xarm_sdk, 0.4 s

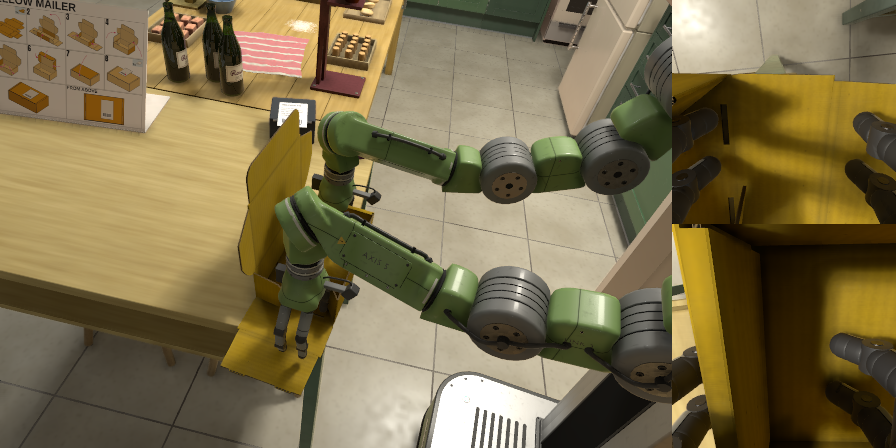R 591 -93 798, 1 -3 -100, -2 100 -3, 62, tips 18 -40 147, 18 38 146, -18 37 146, -18 -40 147. L 554 168 808, -5 4 -100, 0 100 4, 88, tips 18 53 147, 18 -51 147, -18 -53 146, -18 53 147. Base. Camera 401 627 1538, 18 -69 -70, -94 -33 9
right.set_servo_cartesian([590.6, -92.9, 797.9, -178.4, 0.4, -178.9])
right.set_gripper_position(417)
right.move_thumb(18.2, -39.8, 146.8)
right.move_index(18.4, 38.0, 145.7)
right.move_middle(-18.4, 37.0, 146.0)
right.move_ring(-18.4, -39.8, 146.7)
left.set_servo_cartesian([553.5, 168.2, 807.6, 177.8, -2.7, -179.6])
left.set_gripper_position(595)
left.move_thumb(18.5, 52.9, 146.5)
left.move_index(18.4, -51.5, 146.8)
left.move_middle(-18.4, -52.6, 146.4)
left.move_ring(-18.4, 52.5, 146.7)
base.move(0.0, 0.0, 0.0)

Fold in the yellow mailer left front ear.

right.set_servo_cartesian([585.6, -95.7, 777.6, -176.0, -0.5, -179.1])
right.set_gripper_position(473)
right.move_thumb(18.3, -39.5, 147.2)
right.move_index(18.4, 46.3, 149.1)
right.move_middle(-18.4, 48.0, 148.0)
right.move_ring(-18.4, -39.6, 146.7)
left.set_servo_cartesian([541.9, 131.0, 805.0, 180.0, -3.7, -179.6])
left.set_gripper_position(611)
left.move_thumb(18.5, 53.1, 146.5)
left.move_index(18.4, -53.1, 147.1)
left.move_middle(-18.4, -53.0, 146.3)
left.move_ring(-18.4, 52.9, 146.7)
base.move(0.1, 0.0, 0.0)
